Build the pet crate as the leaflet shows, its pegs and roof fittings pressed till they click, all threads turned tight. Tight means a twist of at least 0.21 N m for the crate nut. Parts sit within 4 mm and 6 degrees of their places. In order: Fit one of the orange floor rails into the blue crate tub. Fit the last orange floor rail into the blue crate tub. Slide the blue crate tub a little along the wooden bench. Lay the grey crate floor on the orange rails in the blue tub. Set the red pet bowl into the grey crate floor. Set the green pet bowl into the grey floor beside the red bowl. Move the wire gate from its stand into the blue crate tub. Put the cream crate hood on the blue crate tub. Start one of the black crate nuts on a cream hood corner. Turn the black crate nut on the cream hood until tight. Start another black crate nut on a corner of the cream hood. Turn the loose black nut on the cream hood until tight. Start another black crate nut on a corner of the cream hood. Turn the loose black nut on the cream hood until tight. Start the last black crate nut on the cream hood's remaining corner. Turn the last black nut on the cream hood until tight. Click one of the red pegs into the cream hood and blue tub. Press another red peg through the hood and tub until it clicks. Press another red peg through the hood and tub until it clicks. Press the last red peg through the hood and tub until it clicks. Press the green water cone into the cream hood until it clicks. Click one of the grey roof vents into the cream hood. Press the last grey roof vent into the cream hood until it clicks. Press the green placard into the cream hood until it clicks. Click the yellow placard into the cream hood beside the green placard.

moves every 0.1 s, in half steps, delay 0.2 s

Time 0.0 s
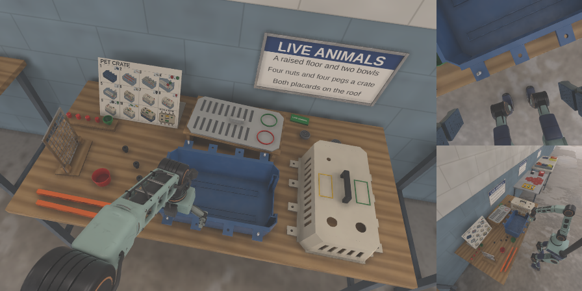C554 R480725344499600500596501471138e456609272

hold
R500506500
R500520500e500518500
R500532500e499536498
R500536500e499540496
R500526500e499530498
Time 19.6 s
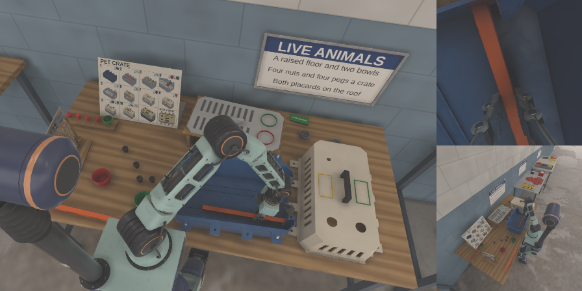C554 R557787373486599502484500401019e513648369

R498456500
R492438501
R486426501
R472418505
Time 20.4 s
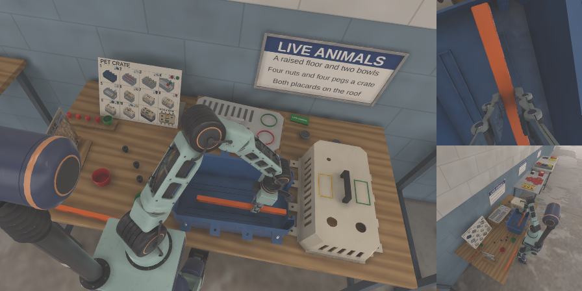C554 R548760375487599503484501401019e494630362

R434432508
R428444509
R425456510
R438472508
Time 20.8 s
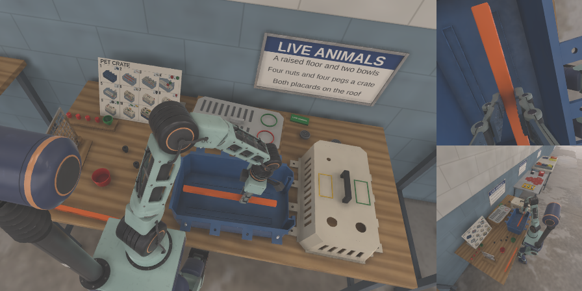C554 R534745376486599503484500401019e479621352

R458484506
R478492504
hold
hold
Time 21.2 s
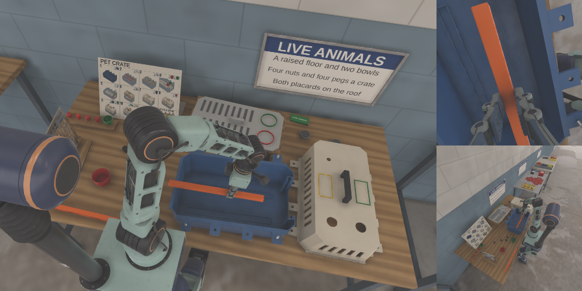C554 R524741378486599502484500401019e472617345

hold
R520514496500498500500
R539530491500496500500
R557544487502496500500
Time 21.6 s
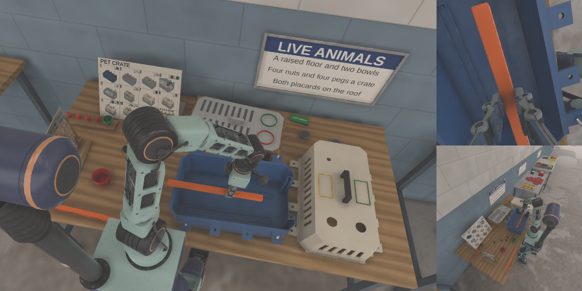C554 R525742377485599502485500401019e473618347

R563552486502496498500
R553564490
R535574493502498498500
R516582497502498500500
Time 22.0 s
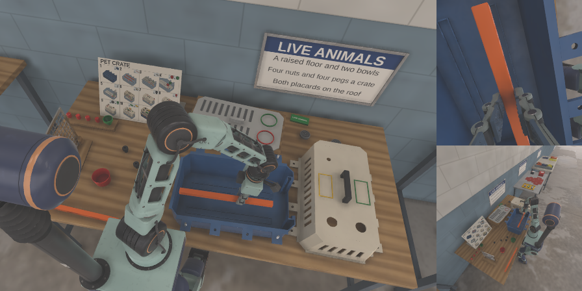C554 R537754375485599502487500401019e485624357

R502584500500498502500
R496588501501500504500
R496582503
R498566500502500502500
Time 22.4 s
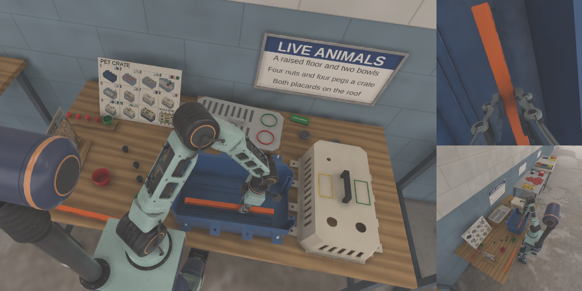C554 R539773374484599502488500401019e498634365

R498550500500500502500
R500536500
R502526500
R506514499
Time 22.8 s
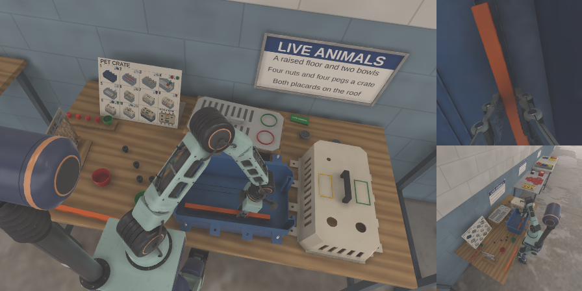C554 R539785374482598503488501401019e505641369

R510506500
R506506501500500500500
R500510500500500498500
R496510501500500498500
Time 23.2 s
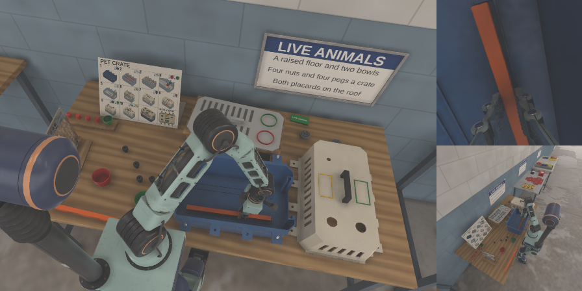C554 R541787374485599503488501401019e506642369

R496512501500500498500
hold
R496514501
hold
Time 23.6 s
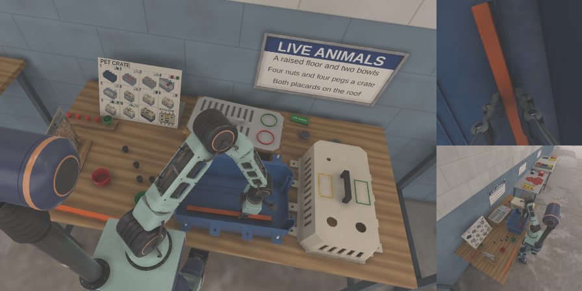C554 R541787374486599503488502401019e506642369

hold
R494500501498500500500
R490488502499500504500
R490478500499500506500
R494474499501500506500
R496482501
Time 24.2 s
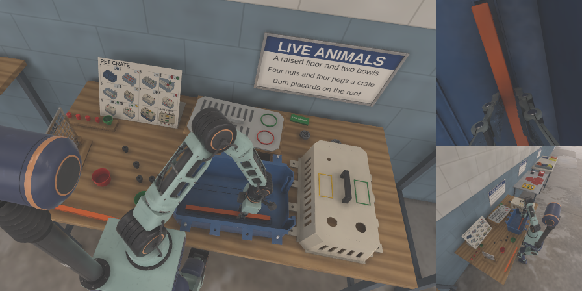C554 R539785374484599503488501401019e505641369

hold
hold
hold
R500506498
R500514498
